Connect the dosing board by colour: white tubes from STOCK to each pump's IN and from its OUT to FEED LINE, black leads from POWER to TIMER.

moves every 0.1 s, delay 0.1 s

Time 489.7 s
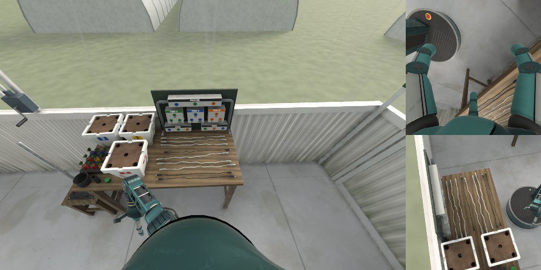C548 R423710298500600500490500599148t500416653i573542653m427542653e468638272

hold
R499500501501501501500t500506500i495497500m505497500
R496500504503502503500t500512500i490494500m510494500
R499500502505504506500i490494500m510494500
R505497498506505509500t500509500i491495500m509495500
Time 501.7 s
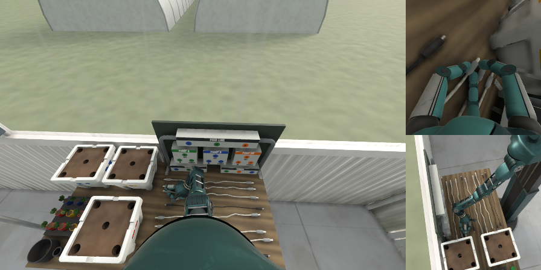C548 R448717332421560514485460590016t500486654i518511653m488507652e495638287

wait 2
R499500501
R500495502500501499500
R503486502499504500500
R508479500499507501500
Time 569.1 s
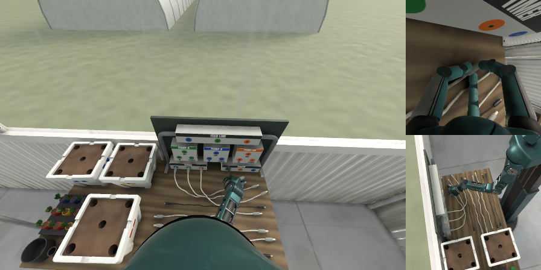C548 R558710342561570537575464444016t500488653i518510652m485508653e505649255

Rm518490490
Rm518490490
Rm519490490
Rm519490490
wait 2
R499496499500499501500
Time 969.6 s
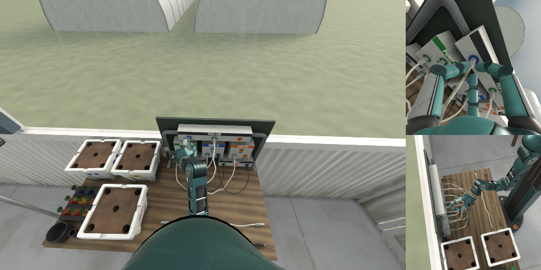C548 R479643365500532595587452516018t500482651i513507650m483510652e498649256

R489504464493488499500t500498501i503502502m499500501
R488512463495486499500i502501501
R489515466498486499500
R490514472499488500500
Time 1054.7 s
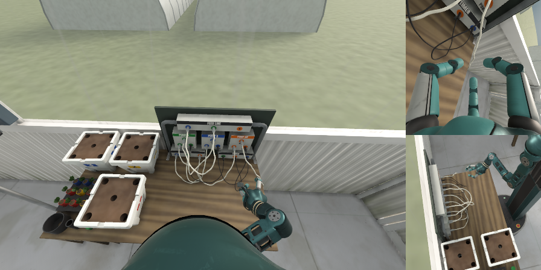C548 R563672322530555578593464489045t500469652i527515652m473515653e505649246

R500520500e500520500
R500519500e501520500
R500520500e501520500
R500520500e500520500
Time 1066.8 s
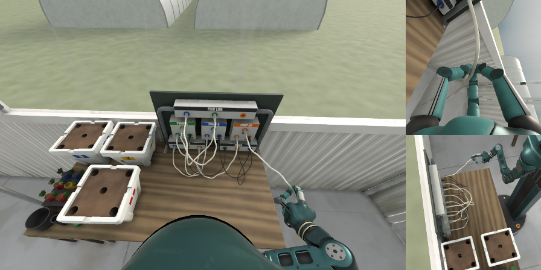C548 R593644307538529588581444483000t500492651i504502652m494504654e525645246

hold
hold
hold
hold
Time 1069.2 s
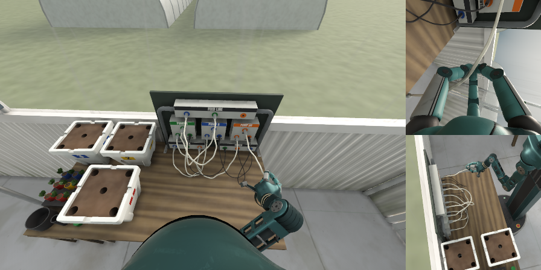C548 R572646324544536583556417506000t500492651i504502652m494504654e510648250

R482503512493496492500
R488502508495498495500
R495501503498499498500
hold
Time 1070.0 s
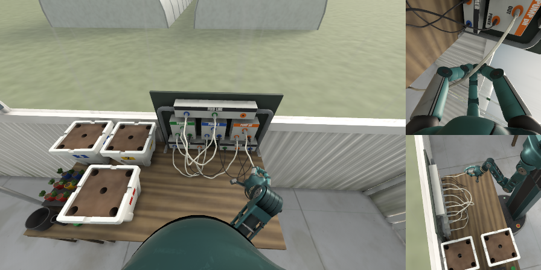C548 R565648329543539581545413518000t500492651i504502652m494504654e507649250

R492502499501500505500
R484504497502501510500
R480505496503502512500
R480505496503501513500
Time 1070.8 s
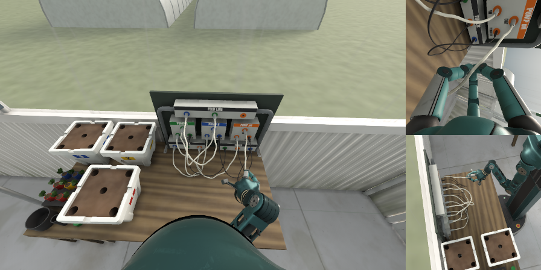C548 R551652326534545583569428511000t500492651i504502652m494504654e502649246

R481505495503501513500
R481506495502501512500
R485511494500501507500
R488516493498501503500
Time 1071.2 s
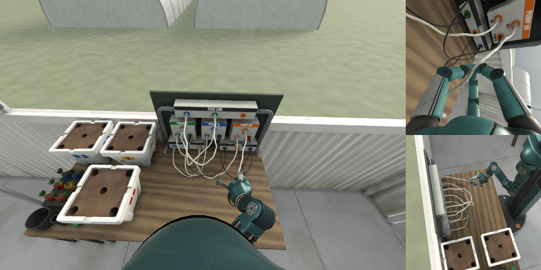C548 R543655324527547584581441507000t500492651i504502652m494504654e497649242

R489518492497500501500t500513493
R489518491496500501500
R489518490495500501500
R489519489495501500500
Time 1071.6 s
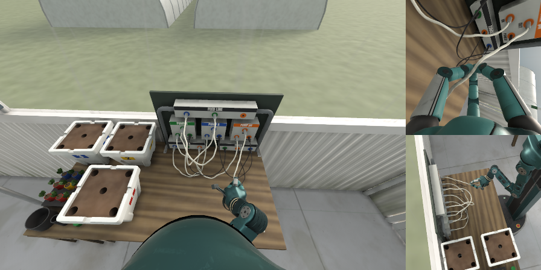C548 R539662321527551581582443509000t500492651i505503653m494503653e492649237

R488519489496501500500
R489519490496500501500
R491520493496500500500
R493522494496500499500
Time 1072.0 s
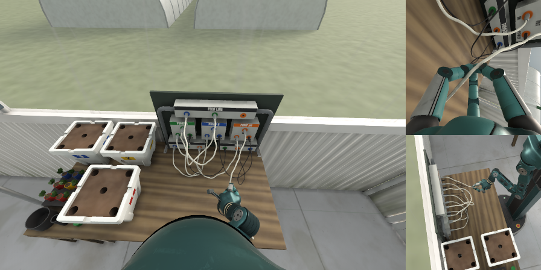C548 R534671318527557578583445511000t500492651i505503653m494503653e487648233

R494522495496500499500
R494522494496501499500
R494521495496501499500
R494520495496500500500
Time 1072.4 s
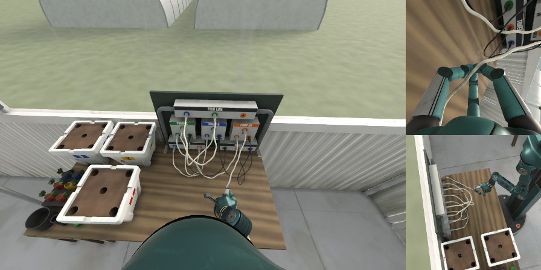C548 R531680315529561574582444513000t500493651i505503653m494503653e484647228

R496513496
R498505498499500500500
hold
hold
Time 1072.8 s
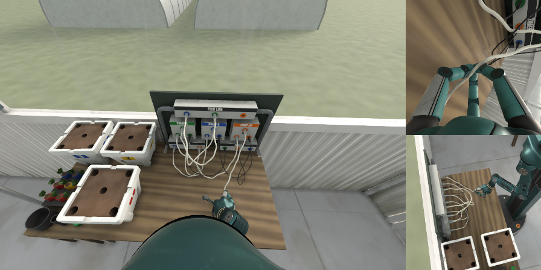C548 R530685314529563572582445515000t500493651i505503653m494503653e484647227

hold
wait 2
R500503499t500510494i482490487m520489486
R500506499t500498498i496498494m505497493
Rt500485501i513507499m489507498
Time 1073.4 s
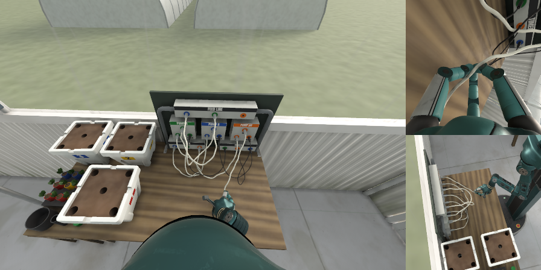C548 R530686314529563572582445515000t500493651i505503653m494503653e484647227

Rt500481502i518511500m483510499
Rt500483502i520512501
Ri512507501
Rt500497500i504503501
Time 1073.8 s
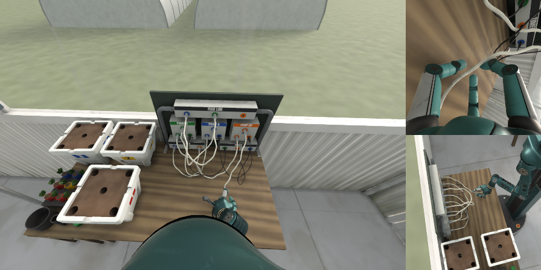C548 R530687314529563572582445515034t500474652i522513652m479512652e483646226

hold
hold
R500498500500501500500
R501488500501502500500
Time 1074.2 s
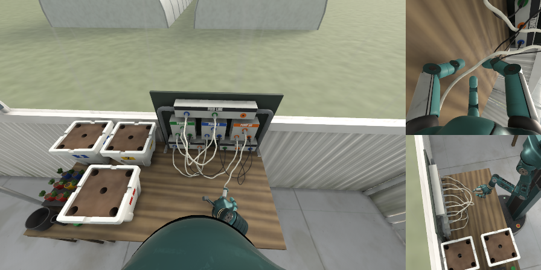C548 R530687314529563572582445515038t500472652i524514653m477513652e483646226

R502478500501505500500
R505476499500510500500
R507480499499514500500
R509485499498516500500
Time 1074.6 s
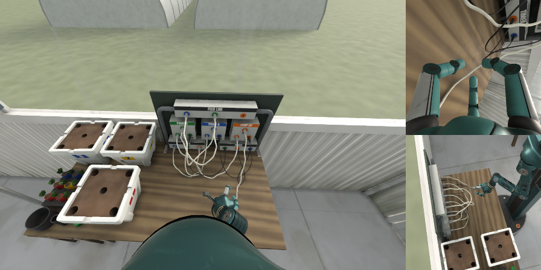C548 R532678313537563568583445506038t500472652i524514653m477513652e484646226

R509488500497517501500
R509490500497518501500
R509492500497518501500
R509493499497517501500
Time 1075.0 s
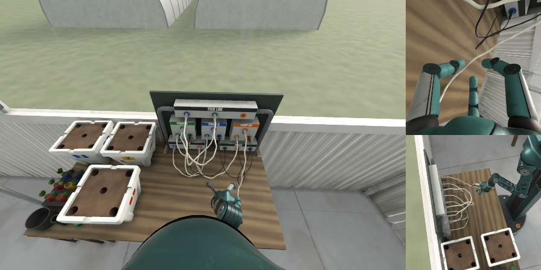C548 R536673313553566553583445486038t500472652i524514653m477513652e488647226

R509494499497517501500
R509495499497518502500
R509495500497518502500
R509495500497517502500
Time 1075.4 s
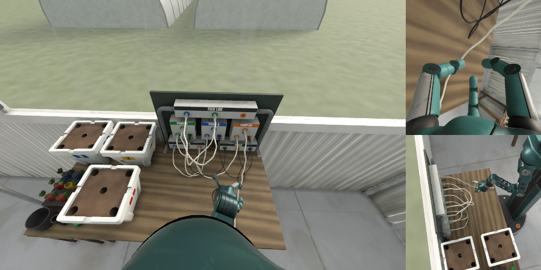C548 R541670312563569535577446467038t500472652i524514653m477513652e493648231

R509496500497517502500
R509496499498518502500
R509496499498517502500
R508497500498515502500
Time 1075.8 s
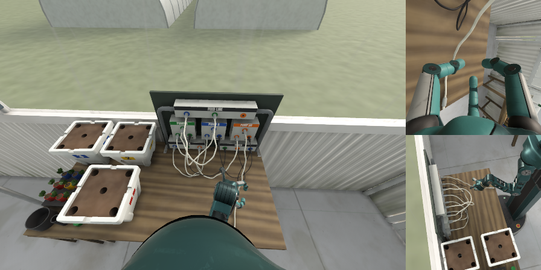C548 R545669311568572514568447449038t500472652i524514653m477513652e497649239

R506498500498512501500
R504499500498508501500
R502499500499504501500
R501499499500502500500
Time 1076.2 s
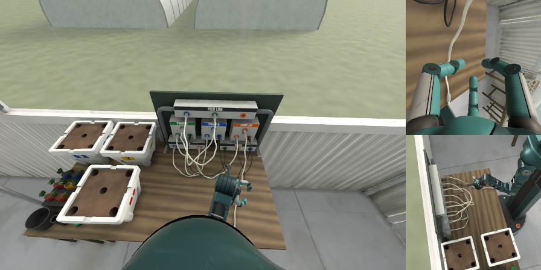C548 R547668311567574501560447441038t500472652i524514653m477513652e500649246

hold
R500500500
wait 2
R500498500
R500492500e500493501
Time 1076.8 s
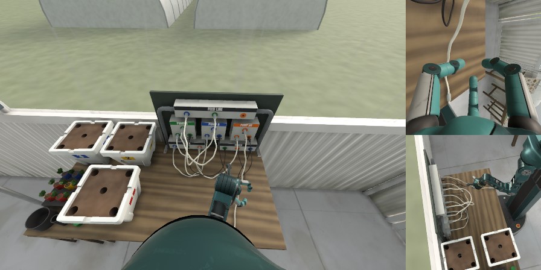C548 R547668311567574501559447440038t500472652i524514653m477513652e500649246

R500484500e500484501
R500478500e501479502
R500475500e501479503
R500477500e501480502
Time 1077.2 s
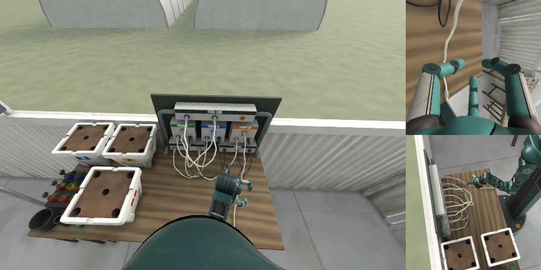C548 R547667311567574501559447440038t500472652i524514653m477513652e500649247

R500479500e500480501
R500481500e500480500
R500481500e500480500
R500483500e500480499
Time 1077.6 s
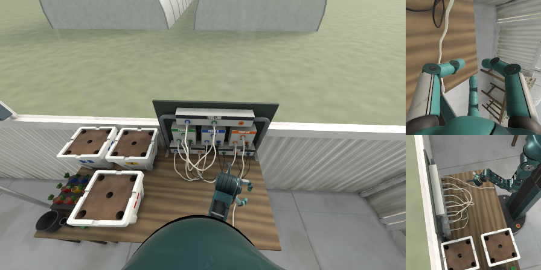C548 R547666311567574501559447440038t500472652i524514653m477513652e500649247

R500488500e499481497
hold
hold
hold
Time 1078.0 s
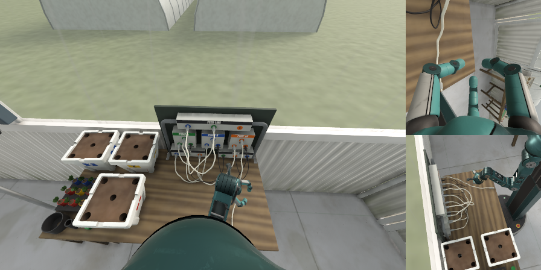C548 R548668311567574501559447440038t500472652i524514653m477513652e500649246

hold
hold
B498500500
B488500500
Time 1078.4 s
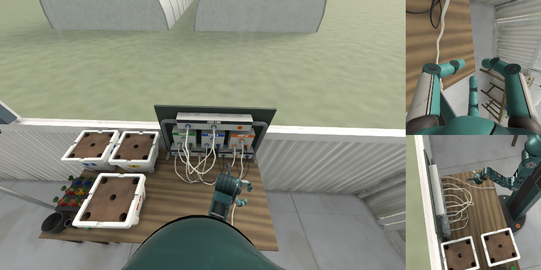C548 R548668311567574501559447440038t500472652i524514653m477513652e500649246

B472500500
B460500500
B456500500
B462500500
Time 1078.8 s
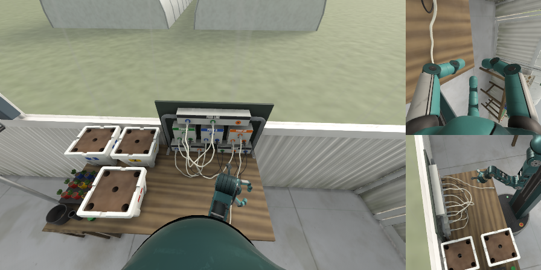C548 R548668310567574500559446440038t500472652i524514653m477513652e500649248

B476500500
hold
hold
hold
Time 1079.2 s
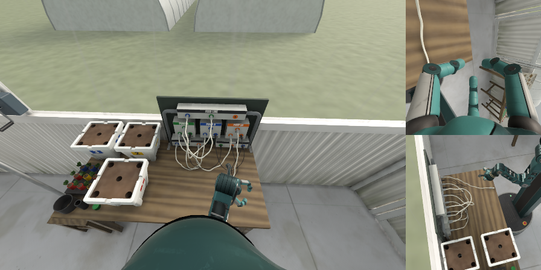C548 R547667311567574501560447440038t500472652i524514653m477513652e500649247

hold
hold
hold
hold
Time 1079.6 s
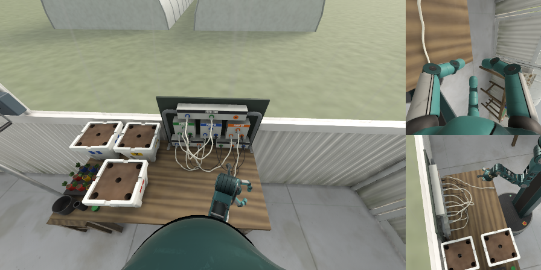C548 R547667311567574501559447440038t500472652i524514653m477513652e500649247

hold
hold
hold
R500501499499496500500t500504500i496497500m503498500
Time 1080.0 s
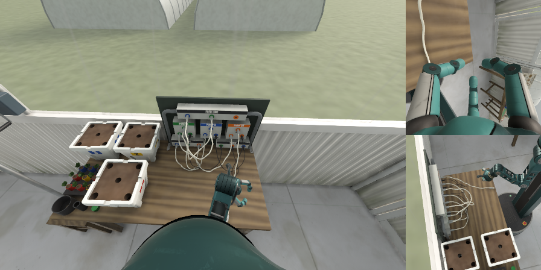C548 R548668310567574501559446440038t500472652i524514653m477513652e500649246

R500503500499492499500i495497500m504498500
R500506502498487499500t500504500
R500508504497483499500t500504500i496498499m504498500
R501508504497482498500t500510496i487492493m512493494
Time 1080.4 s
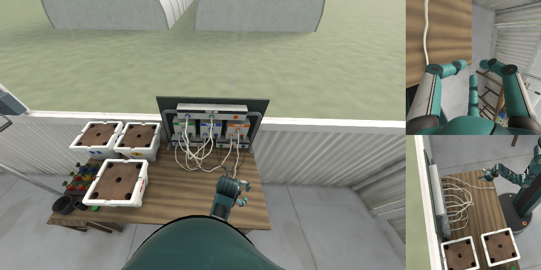C548 R548669312567573509567444451030t500476652i520511653m480511652e499649245

R501508503497482498500t500501500i498499500m501499500
R500508502497482498500t500507497i490494496m509495496
R500508502497482497500t500517492i480488487m520488487
R501508503498482497500t500501500i499499500m502499500
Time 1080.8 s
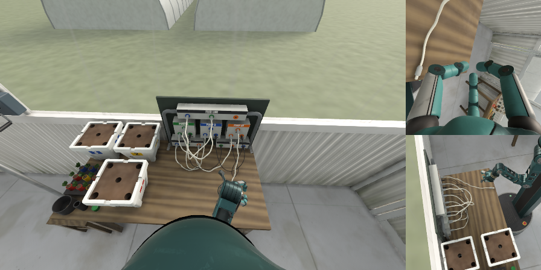C548 R548673313565572524576440474013t500483650i511507650m488507649e498649242

R501508503498482498500t500493504i510506505m491505505
R501507503498482498500i512507506
R500507502498482497500
R501508502498482497500
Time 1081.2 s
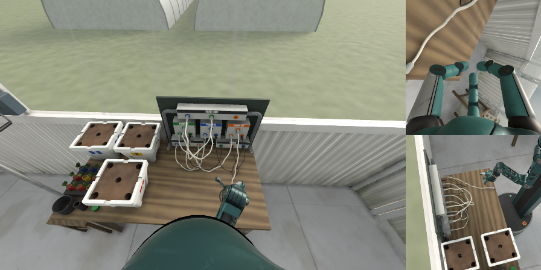C548 R548676315559570539577437497020t500481652i516509652m484509652e496649239

R501508502499482497500
R501507503499482497500
R501508503499482497500
R501507503499482498500
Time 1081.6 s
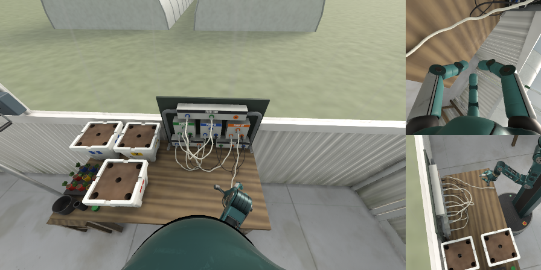C548 R548680316549569553572433519023t500480653i517510652m483510652e495649238

R501507502499482498500
R501507502500482497500
R501507502500482498500
R501507502500482498500
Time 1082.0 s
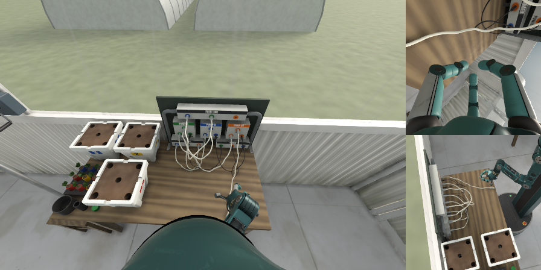C548 R548683318535568565562431538023t500480653i517510652m483510652e496649240

R501507502500482498500
R501507502500482498500
R501507502499482498500
R501506501499481498500
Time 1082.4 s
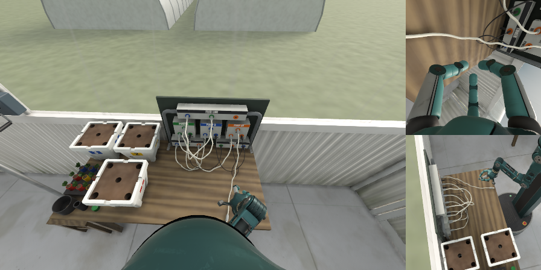C548 R548686319518567572547430553023t500480653i517510652m483510652e498649242

R501506501500481499500
R500506501500482499500
R500506501500482499500
R501506501500482499500
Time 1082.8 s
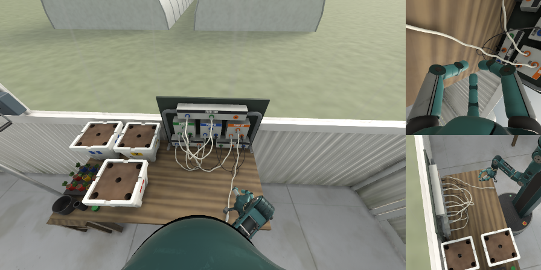C548 R547689319498567574529429564023t500480653i517510652m483510652e503649246

R501506501499482500500
R501505501499482500500
R501505501499482500500
R500505500499482500500
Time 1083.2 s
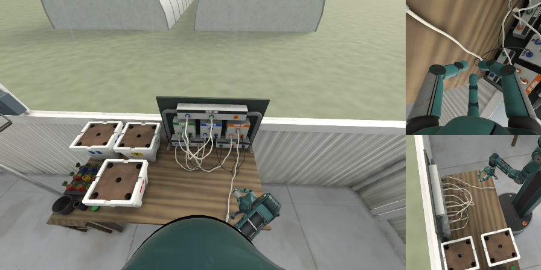C548 R547692320477567571509429570023t500480653i517510652m483510652e509648251

R500504500499482500500
R500504500499482500500
R500504501498482500500
R500503501497482500500
